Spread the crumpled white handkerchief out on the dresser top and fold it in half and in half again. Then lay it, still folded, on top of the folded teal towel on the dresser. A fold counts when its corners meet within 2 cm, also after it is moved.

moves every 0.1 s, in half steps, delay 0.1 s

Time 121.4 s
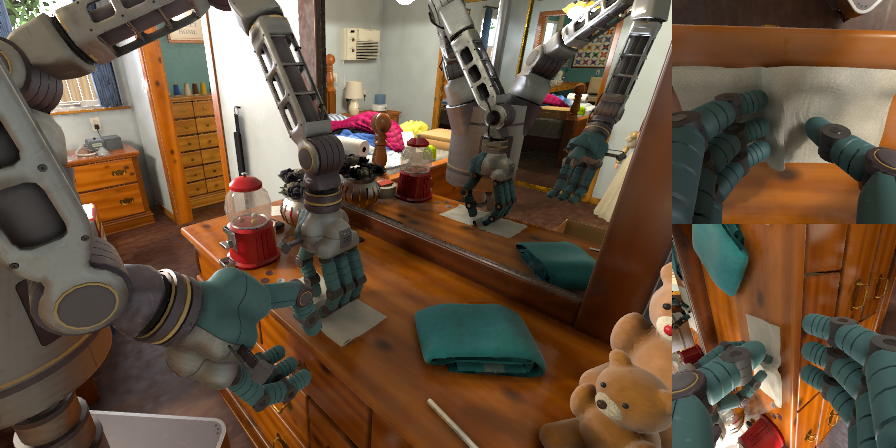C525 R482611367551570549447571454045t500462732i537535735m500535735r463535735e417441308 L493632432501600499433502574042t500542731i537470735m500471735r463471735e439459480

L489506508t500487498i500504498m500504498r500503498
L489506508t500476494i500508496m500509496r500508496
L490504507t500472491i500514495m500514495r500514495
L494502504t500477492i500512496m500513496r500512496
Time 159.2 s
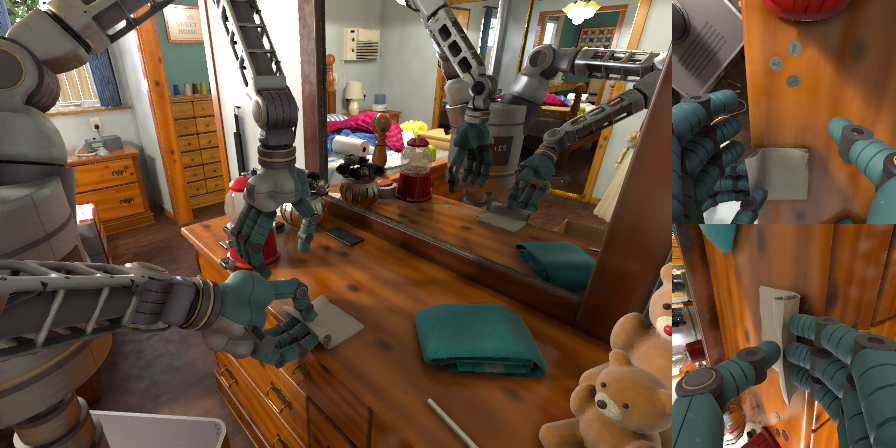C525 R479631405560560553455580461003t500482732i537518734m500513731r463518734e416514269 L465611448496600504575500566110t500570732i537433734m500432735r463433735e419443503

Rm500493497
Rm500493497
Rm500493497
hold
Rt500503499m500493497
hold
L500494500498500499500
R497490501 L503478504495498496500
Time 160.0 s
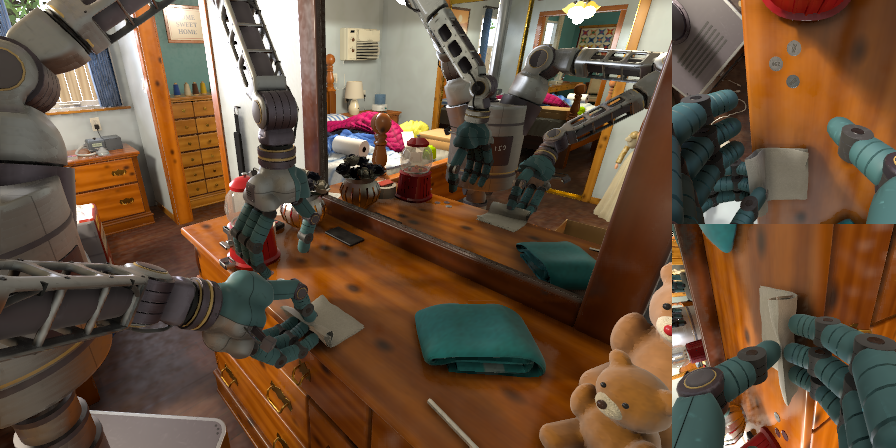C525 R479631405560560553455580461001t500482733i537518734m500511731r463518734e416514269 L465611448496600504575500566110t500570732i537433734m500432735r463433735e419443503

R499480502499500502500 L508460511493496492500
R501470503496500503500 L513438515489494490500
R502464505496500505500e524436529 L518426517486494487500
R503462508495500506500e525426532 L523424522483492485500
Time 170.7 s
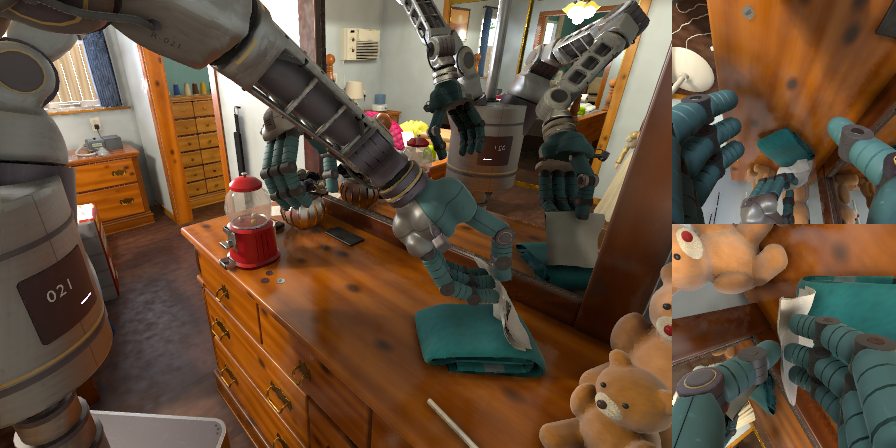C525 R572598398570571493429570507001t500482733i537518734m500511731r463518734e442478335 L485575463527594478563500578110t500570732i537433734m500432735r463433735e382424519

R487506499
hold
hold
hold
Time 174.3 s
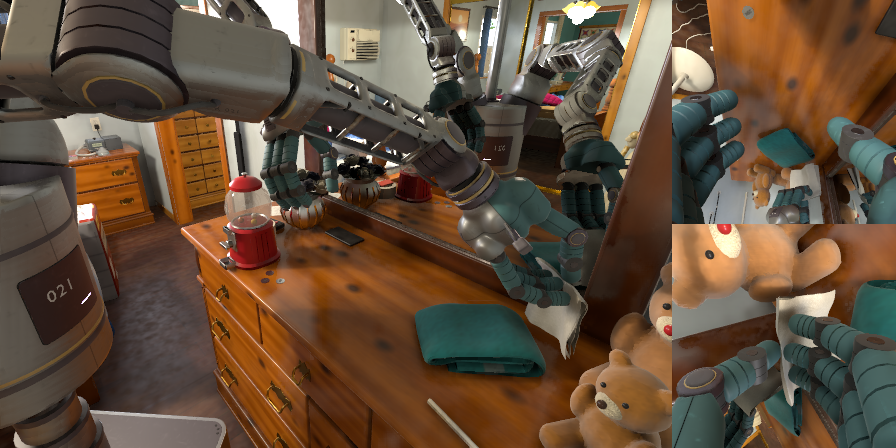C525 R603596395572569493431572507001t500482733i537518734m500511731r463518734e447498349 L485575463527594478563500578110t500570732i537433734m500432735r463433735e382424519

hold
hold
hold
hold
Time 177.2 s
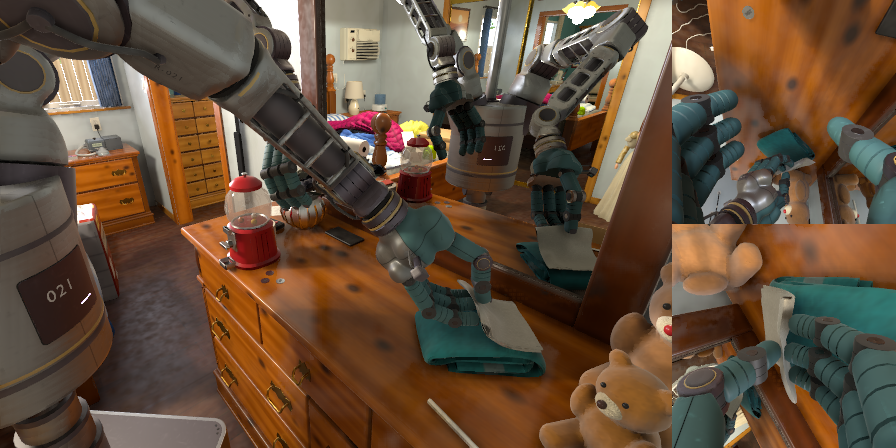C525 R565611399571570494430571507001t500482733i537518734m500511731r463518734e444482336 L485575463527594478563500578110t500570732i537433734m500432735r463433735e382424519

R467516500
R473512501
R484508501
R494500499
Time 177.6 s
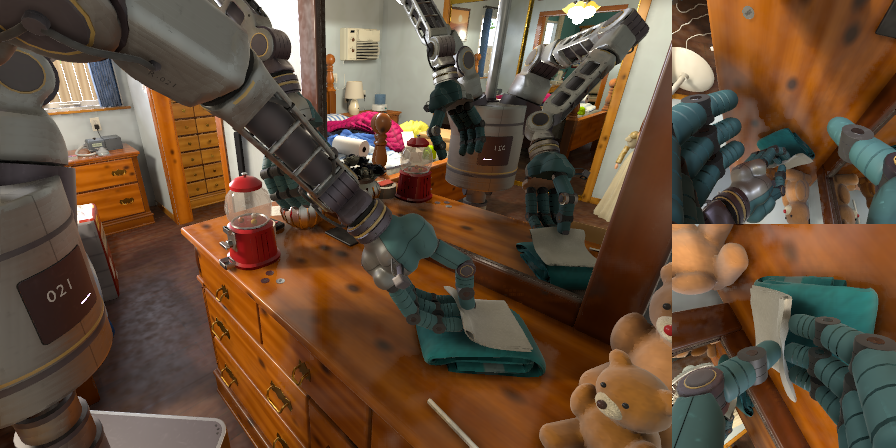C525 R558615399571570494430571507001t500482733i537518734m500511731r463518734e444483335 L485575463527594478563500578110t500570732i537433734m500432735r463433735e382424519

hold
hold
hold
R499494497t500496499i500501500m500509504r500501500
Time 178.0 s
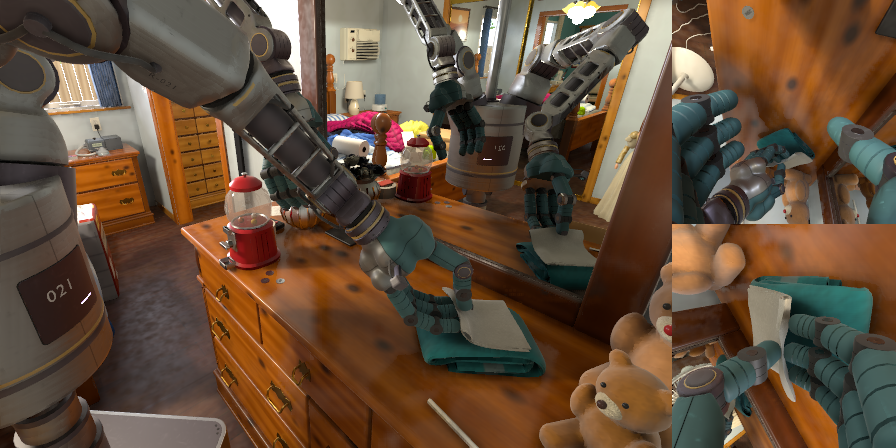C525 R558616399570571494430571507001t500482733i537518734m500511731r463518734e444483335 L485575463527594478563500578110t500570732i537433734m500432735r463433735e382424519

Rt500489499i500507501m500517505r500507501
R499492497t500482499i500513501m500525505r500512501
R499490497t500481499i500517500m500521501r500516500
R499488497t500482500i500518500m500516500r500518500
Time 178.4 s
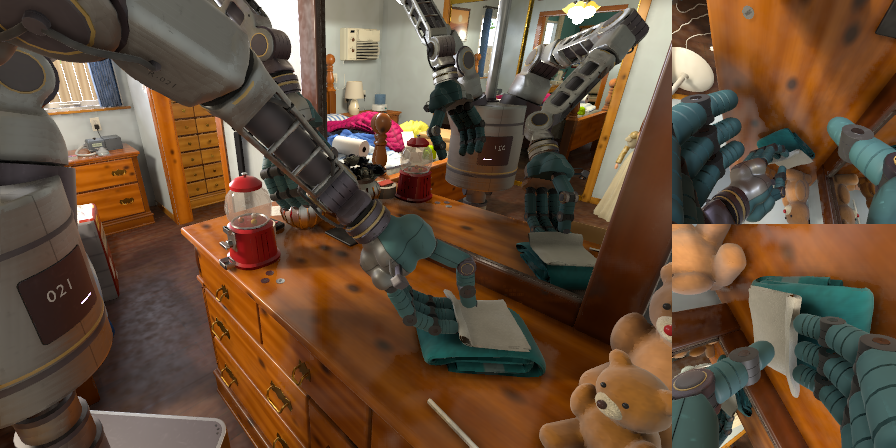C525 R558615399570571494430571507032t500470732i537526735m500530736r463526735e444483335 L485575463527594478563500578110t500570732i537433734m500432735r463433735e382424519

R496488498t500486500i500516500m500512499r500516500
R492490498499500502500
R487492500t500495500
R480492500501500503500m500501500
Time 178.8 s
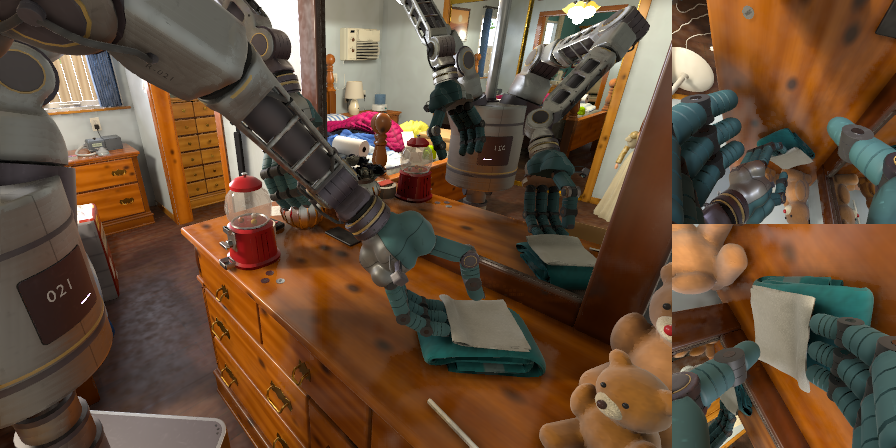C525 R557614399570571493429570507063t500454732i537544735m500545735r463544735e443481334 L485575463527594478563500578110t500570732i537433734m500432735r463433735e382424519

R473490501
R470488499501502503500
R463490503
R463482503499500502500
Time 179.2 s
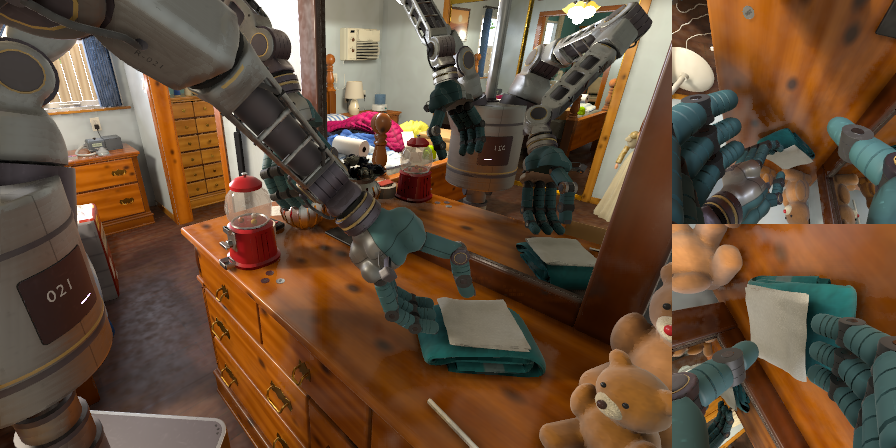C525 R551612400569572494428569508064t500453732i537545735m500545735r463545735e442479333 L485575463527594478563500578110t500570732i537433734m500432735r463433735e382424519

R462474500498500504500
R466462488
R472452476501500503500
R474446466
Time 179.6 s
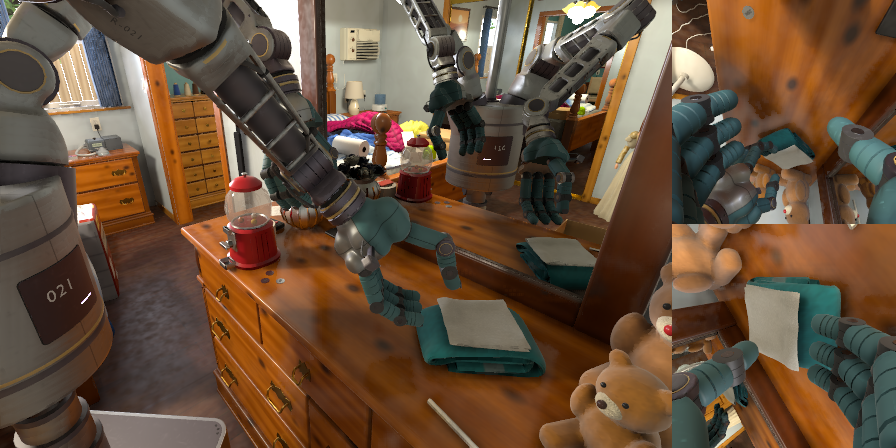C525 R543605398568573494427568507064t500453732i537545735m500545735r463545735e439470329 L485575463527594477563500578110t500570732i537433734m500432735r463433735e382425519

R475442464
R476444467
R479452470
R487470481499502502500
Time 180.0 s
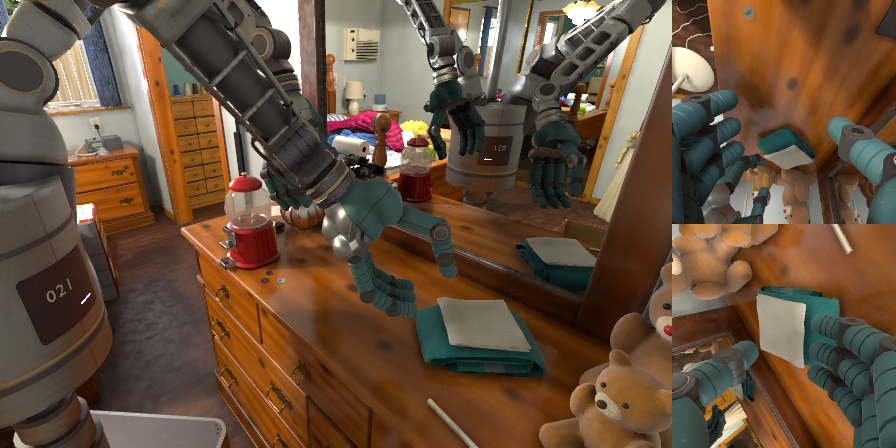C525 R539595392568573494427568507064t500453732i537545735m500545735r463545735e434461323 L485575463527594478563500578110t500570732i537433734m500432735r463433735e382425519

hold
hold
hold
R515490496500500504500e505510503
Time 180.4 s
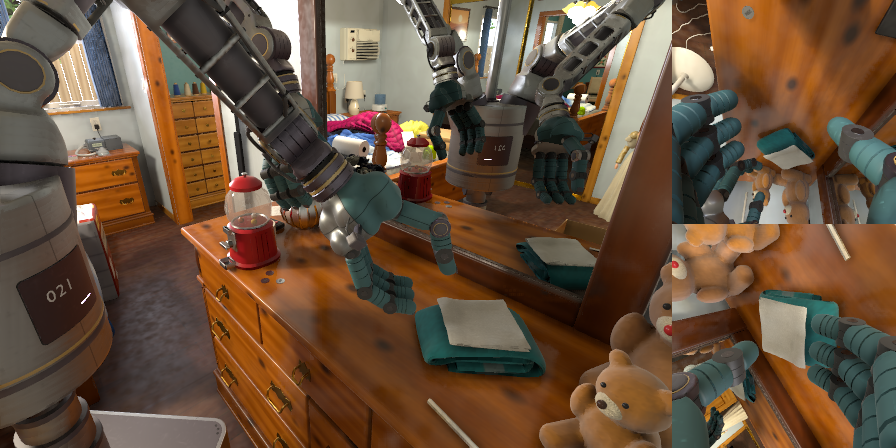C525 R538593390567574494426567508064t500453732i537545735m500545735r463545735e433458322 L485576463527594478563500578110t500570732i537433734m500432735r463433735e382425519

R537484495501500507500
R560480495502500510500
R572476496502500510500
R580472495501500512500
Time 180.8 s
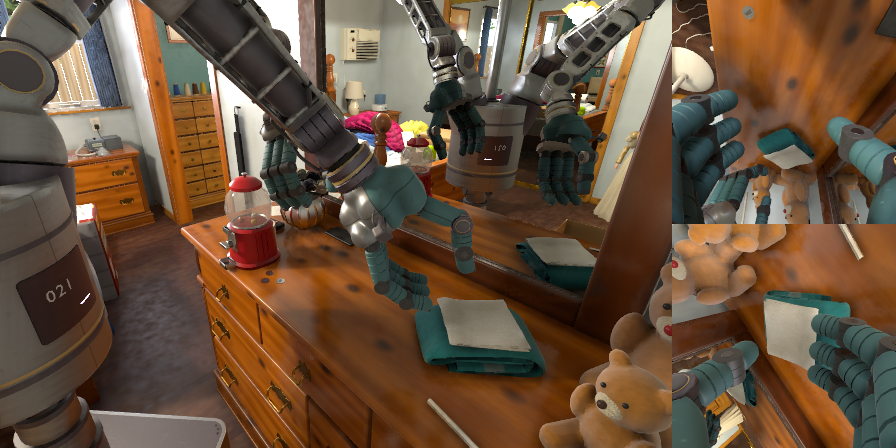C525 R548591390562578494422562508064t500453732i537545735m500545735r463545735e434459323 L485575463527594478563500578110t500570732i537433734m500432735r463433735e382424519

R582472494501500512500
R583472493502500510500
R583474493503500508500
R583474493503500508500
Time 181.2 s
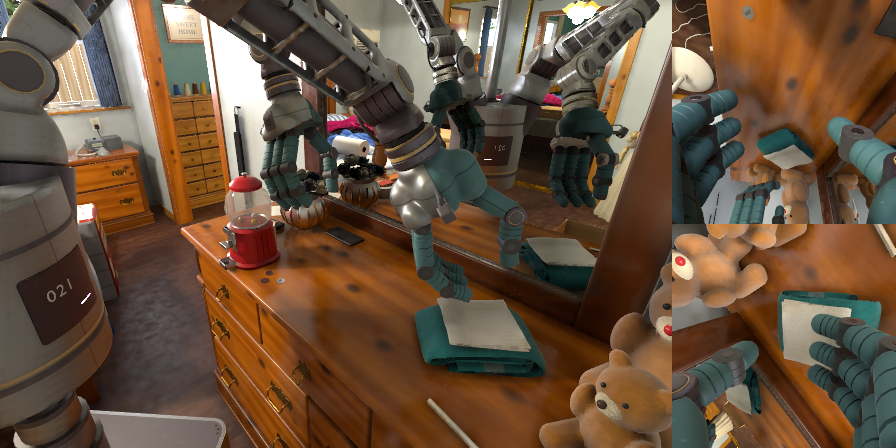C525 R566586390553585494416553509064t500453732i537545735m500545735r463545735e438467329 L485575463527594478563500578110t500570732i537433734m500432735r463433735e382424519

R579476493502500505500
R563480492501500503500
R543486494500500500500
R522490495
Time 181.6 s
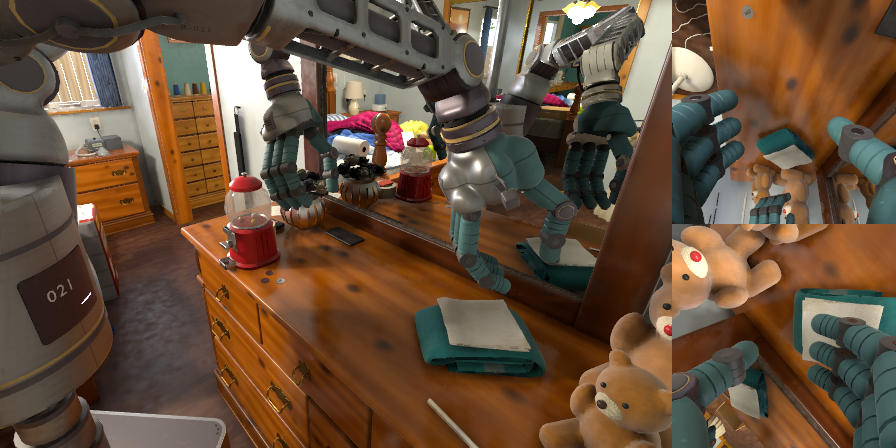C525 R581583389545589496411545509064t500453732i537545735m500545735r463545735e444481338 L485575463527594478563500578110t500570732i537433734m500432735r463433735e382424519

hold
hold
hold
hold
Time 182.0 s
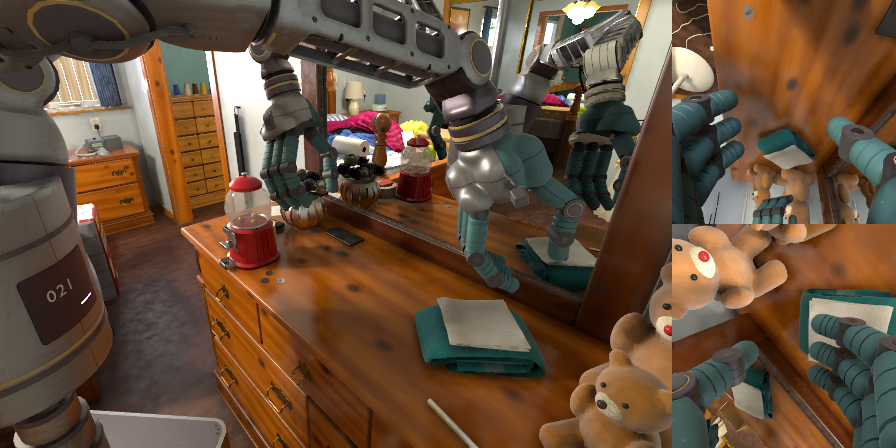C525 R583582389546588496412547509064t500453732i537545735m500545735r463545735e444484341 L485575463527594478563500578110t500570732i537433734m500432735r463433735e382424519

hold
hold
hold
hold
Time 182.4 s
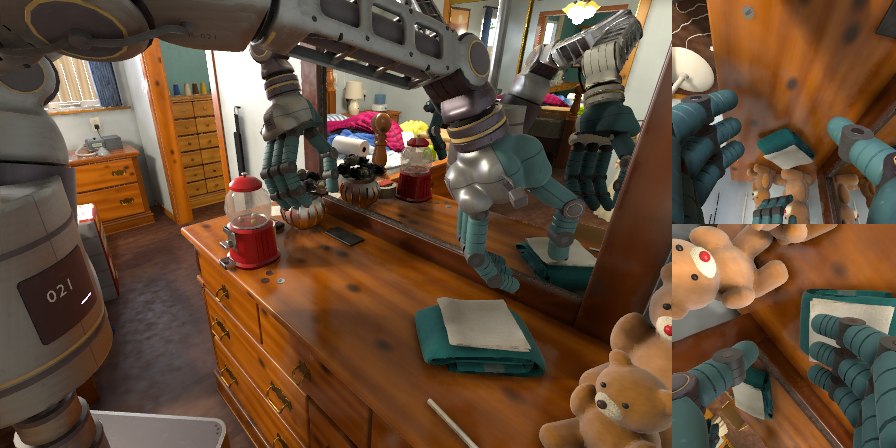C525 R583582389547588496412547509064t500453732i537545735m500545735r463545735e444483341 L485575463527594478563500578110t500570732i537433734m500432735r463433735e382424519

hold
hold
hold
hold
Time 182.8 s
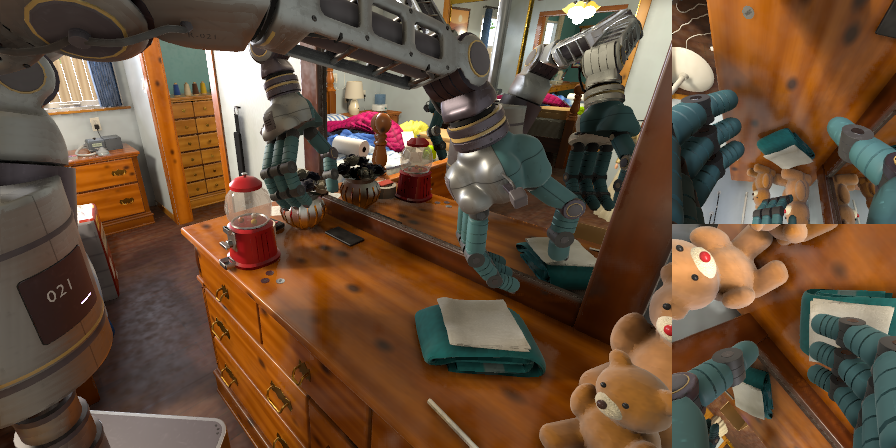C525 R583582389547588496412547509064t500453732i537545735m500545735r463545735e444483340 L485575463527594478563500578110t500570732i537433734m500432735r463433735e382424519

hold
hold
hold
hold
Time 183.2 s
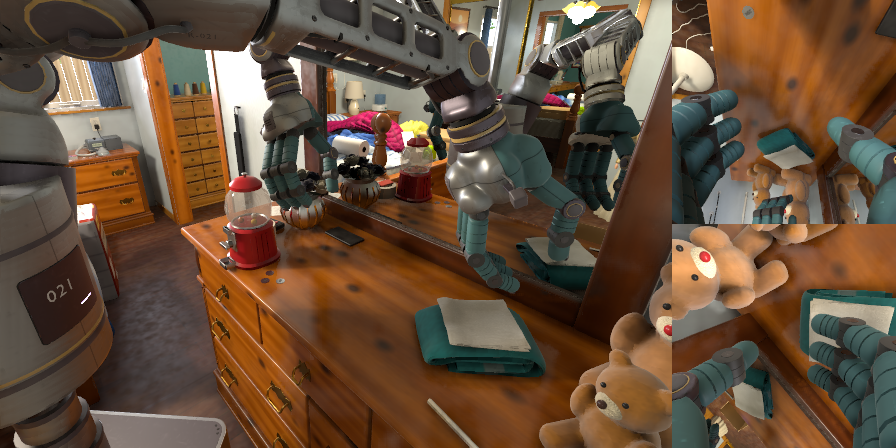C525 R583582389547588496412547509064t500453732i537545735m500545735r463545735e444483340 L485575463527594478563500578110t500570732i537433734m500432735r463433735e382424519

done
